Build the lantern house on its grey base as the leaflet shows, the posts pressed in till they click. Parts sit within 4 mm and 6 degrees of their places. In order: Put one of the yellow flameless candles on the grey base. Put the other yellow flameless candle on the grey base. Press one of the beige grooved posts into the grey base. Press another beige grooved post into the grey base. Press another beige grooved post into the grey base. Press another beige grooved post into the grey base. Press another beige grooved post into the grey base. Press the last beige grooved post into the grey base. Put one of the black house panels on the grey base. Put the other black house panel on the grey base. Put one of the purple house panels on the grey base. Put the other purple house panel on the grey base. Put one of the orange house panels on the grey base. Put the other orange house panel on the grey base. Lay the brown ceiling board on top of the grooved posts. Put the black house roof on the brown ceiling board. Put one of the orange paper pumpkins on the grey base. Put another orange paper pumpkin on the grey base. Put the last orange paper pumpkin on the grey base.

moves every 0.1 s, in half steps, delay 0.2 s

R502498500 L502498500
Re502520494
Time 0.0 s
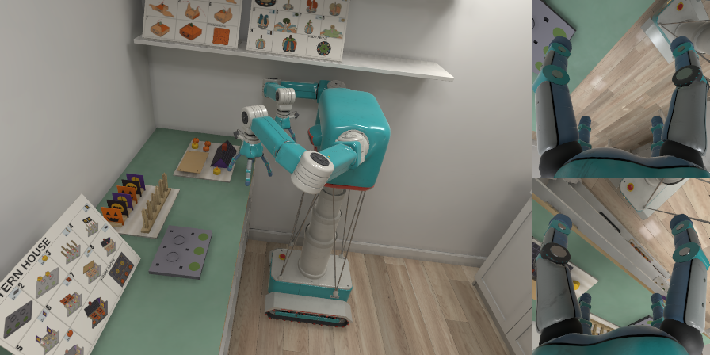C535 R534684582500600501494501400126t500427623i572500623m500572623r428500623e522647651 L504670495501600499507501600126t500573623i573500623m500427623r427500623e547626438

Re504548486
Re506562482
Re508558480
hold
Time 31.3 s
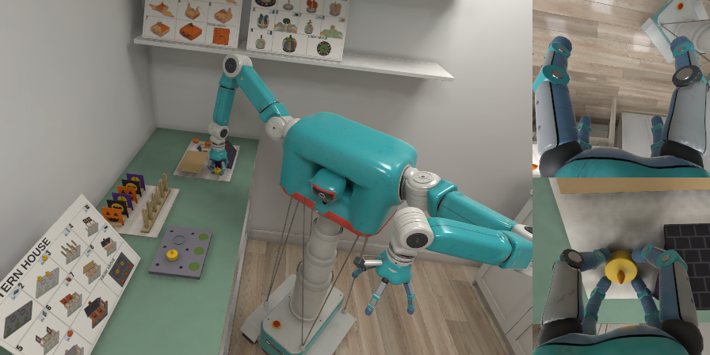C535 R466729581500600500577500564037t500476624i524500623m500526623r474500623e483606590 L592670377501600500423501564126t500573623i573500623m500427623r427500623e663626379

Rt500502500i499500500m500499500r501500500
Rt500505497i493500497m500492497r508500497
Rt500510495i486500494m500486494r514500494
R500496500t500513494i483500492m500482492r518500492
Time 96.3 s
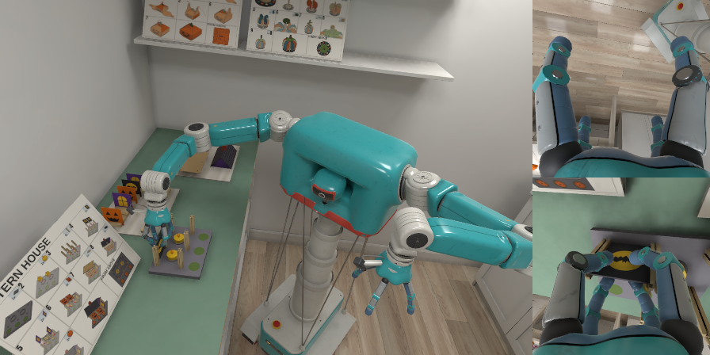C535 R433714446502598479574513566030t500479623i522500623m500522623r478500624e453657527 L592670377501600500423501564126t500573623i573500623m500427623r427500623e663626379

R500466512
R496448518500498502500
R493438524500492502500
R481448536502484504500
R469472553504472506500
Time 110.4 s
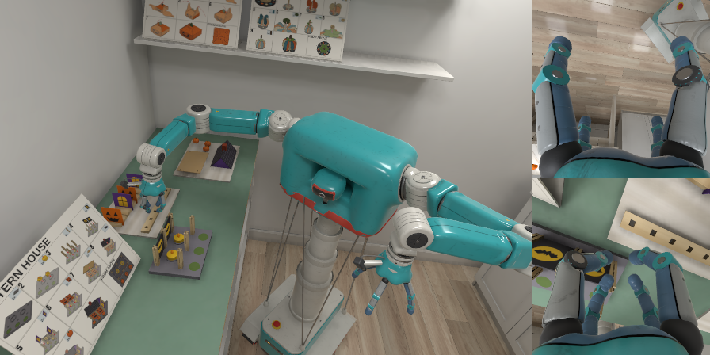C535 R419703477493600499537504593030t500478623i522500623m500522623r478500623e451645545 L592670377501600500423501564126t500573623i573500623m500427623r427500623e663626379

R459496533504464506500
R461494533504464506500
R461494531504464506500
R461494531506464508500
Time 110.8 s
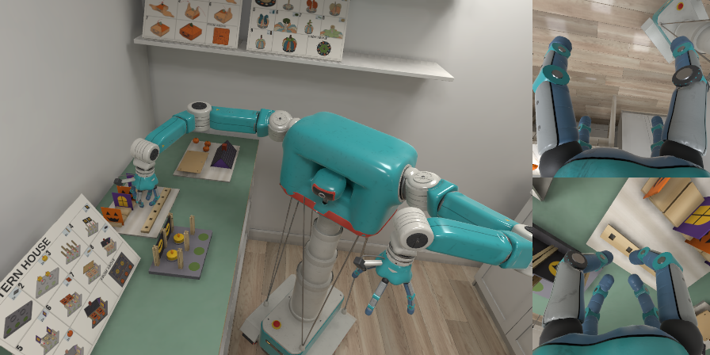C535 R410702484488599500510502599030t500478623i522500623m500522623r478500623e451644548 L592670377501600500423501564126t500573623i573500623m500427623r427500623e663626379

R459494531506464508500
R459496531506464506500
R459496531508464506500
R461494531508464506500
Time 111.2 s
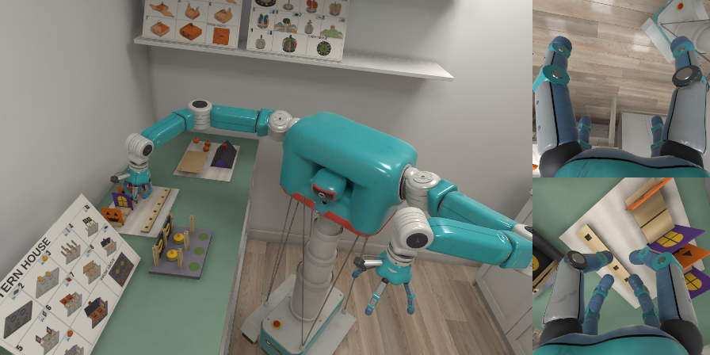C535 R401702490484599500483497599030t500478623i522500623m500522623r478500623e451643549 L592670377501600500423501564126t500573623i573500623m500427623r427500623e663626379

R461494531508462506500
R461494531508464506500
R459496531508464506500
R461502529508466506500
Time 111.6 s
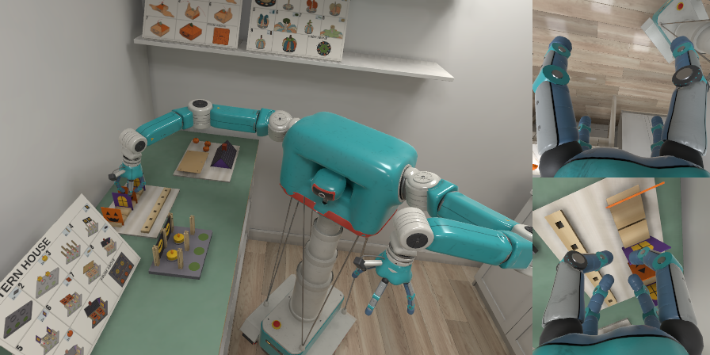C535 R392701497480598501457490590030t500478623i522500623m500522623r478500623e451643549 L592670377501600500423501564126t500573623i573500623m500427623r427500623e663626379

R465512527508468506500
R474524521506476504500
R488534510
R498530504502498502500
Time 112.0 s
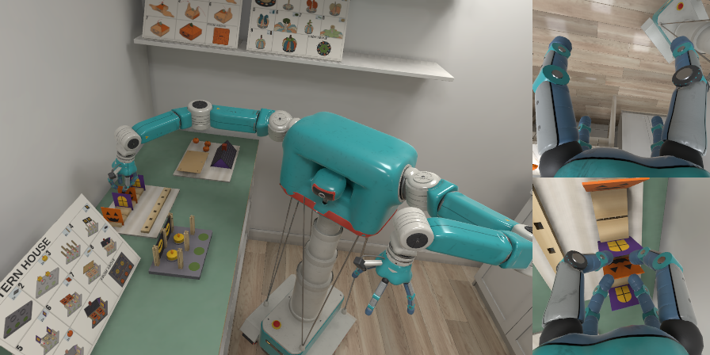C535 R383703502476597501438484577030t500478623i522500623m500522623r478500623e451645548 L592670377501600500423501564126t500573623i573500623m500427623r427500623e663626379

hold
R502500500
hold
hold
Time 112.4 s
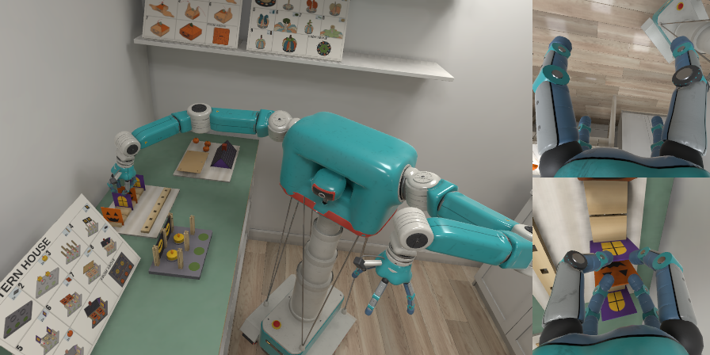C535 R382708503475597502436482575030t500478623i522500623m500522623r478500623e451647548 L592670377501600500423501564126t500573623i573500623m500427623r427500623e663626379

R500512500t500505500i494500500m500495500r505500500
R498526498
R498530498t500505500i494500500m500495500r506500500
R498526502t500505500i494500500m500495500r506500500
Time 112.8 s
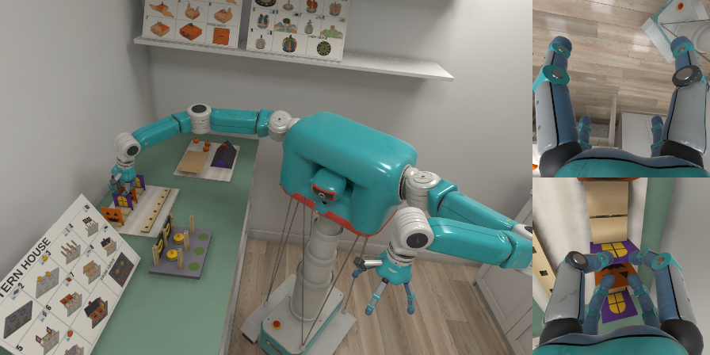C535 R382711503475597502436482575024t500482623i518500624m500519623r481500624e451648547 L592670377501600500423501564126t500573623i573500623m500427623r427500623e663626379

R500514502t500505500i494500500m500495500r506500500
Rt500505500i494500500m500495500r506500500
Rt500505500i493500499m500495500r506500499
Rt500505500i493500499m500494500r506500499
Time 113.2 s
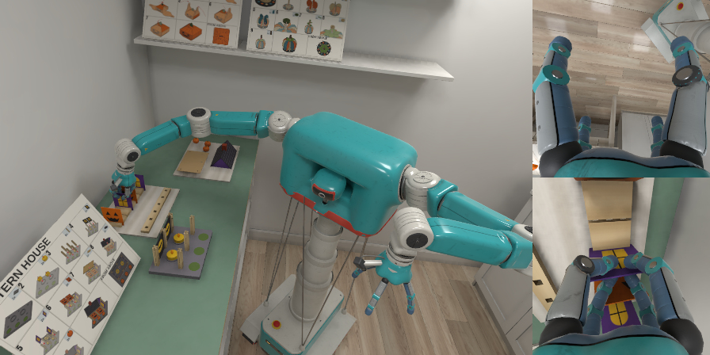C535 R382715503475597502436482575013t500487623i512500624m500513623r487500624e451650546 L592670377501600500423501564126t500573623i573500623m500427623r427500623e663626379

Rt500505500i494500500m500494500r506500500
Rt500505500i499500500r501500500
Rt500503498i494500496m500494497r505500497
Rt500508495i486500491m500487492r513500492
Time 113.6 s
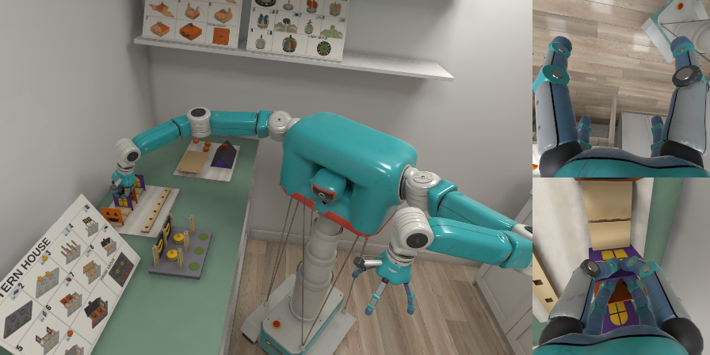C535 R382715503475597502436482575005t500491624i508500625m500510625r490500625e451650546 L592670377501600500423501564126t500573623i573500623m500427623r427500623e663626379

Rt500512491i479500486m500481487r520500487
R502496502t500513491i479500486m500481487r520500487
R502480502r518500488
R502458500t500512493i480500487
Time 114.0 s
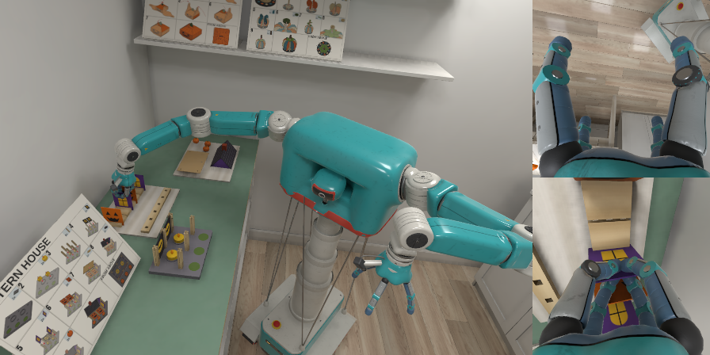C535 R382715503475597502436482575001t500493622i507500623m500508623r492500623e451650546 L592670377501600500423501564126t500573623i573500623m500427623r427500623e663626379

R504432496498498500500
R510416492
R525414475500500498500
R543424455500500496500
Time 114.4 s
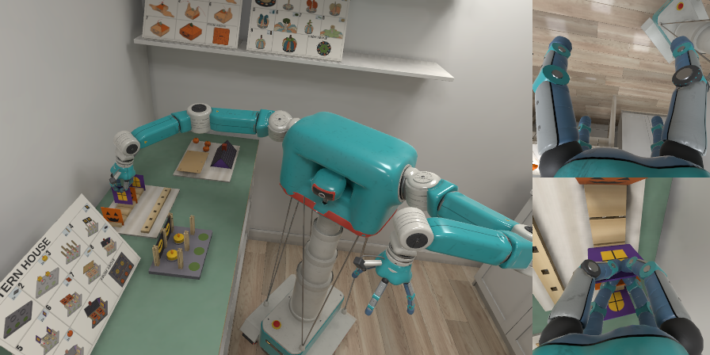C535 R383702502475597501435483574001t500493622i507500623m500507623r493500622e451644548 L592670377501600500423501564126t500573623i573500623m500427623r427500623e663626379

R558444435498500496500
R568466424498500496500
R572480420498500494500
R572480420498500494500
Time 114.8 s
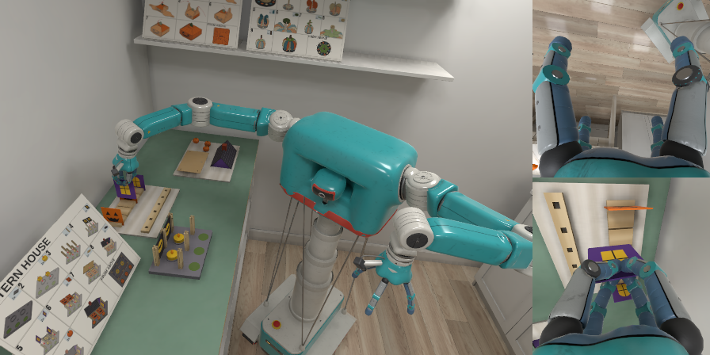C535 R394691489478597500435485575001t500493622i507500623m500507623r493500622e451640546 L592670377501600500423501564126t500573623i573500623m500427623r427500623e663626379

R574480418498500494500
R574480420498500494500
R574482420498500494500
R572480420498500494500
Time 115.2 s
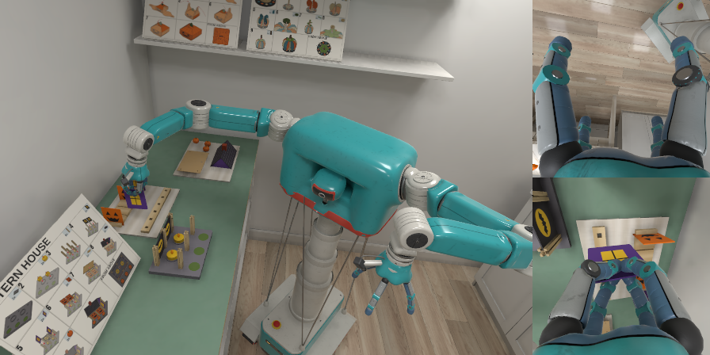C535 R410687471482598499435489575001t500493622i507500623m500507623r493500622e451639537 L592670377501600500423501564126t500573623i573500623m500427623r427500623e663626379

R572480418
R574480420498500496500
R574480420498500494500
R572482422498500494500
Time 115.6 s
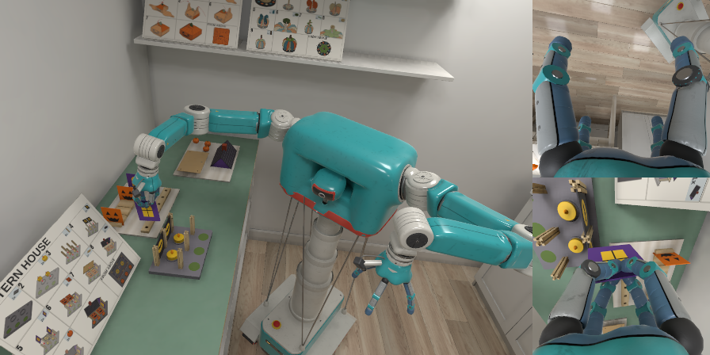C535 R426684454485599498434492575001t500493622i507500623m500507623r493500622e452639525 L592670377501600500423501564126t500573623i573500623m500427623r427500623e663626379

R568492424498500496500
R558506435498500496500
R537522461
R514532490
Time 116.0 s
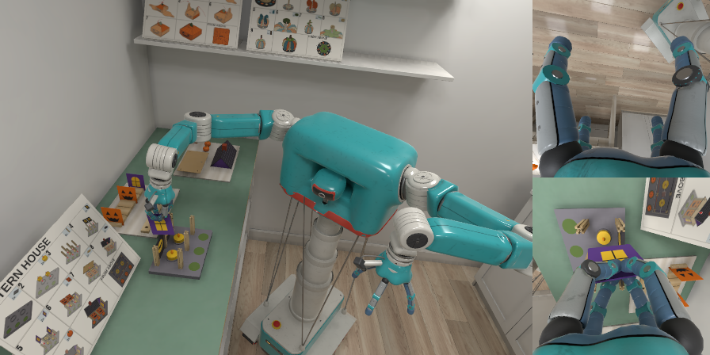C535 R440682437488599496434495575001t500493622i507500623m500507623r493500622e456639510 L592670377501600500423501564126t500573623i573500623m500427623r427500623e663626379

R500522502
R500506502i480499486m501482488r517499489
Ri480499486m501482488r517499489
Ri480499486m501482488r517499489
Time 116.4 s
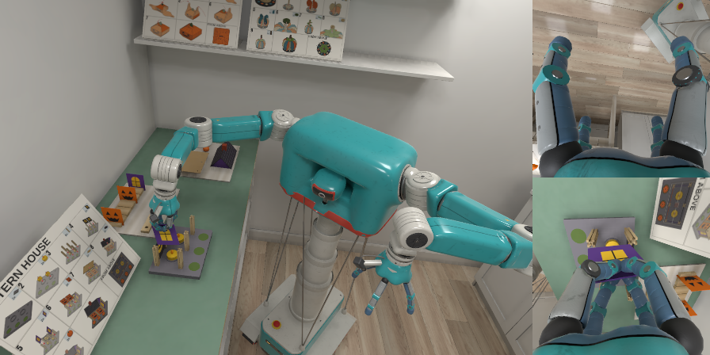C535 R441687436489599496434495575001t500493622i507500623m500507623r493500622e457641509 L592670377501600500423501564126t500573623i573500623m500427623r427500623e663626379

R498498502i480499487m501482488r517499489
R496502500504498502500i480499487m501482488r517499489
R494508498506496502500i480499486m501482488r517499489
R498512498504498502500i480499486m501482488r517499489
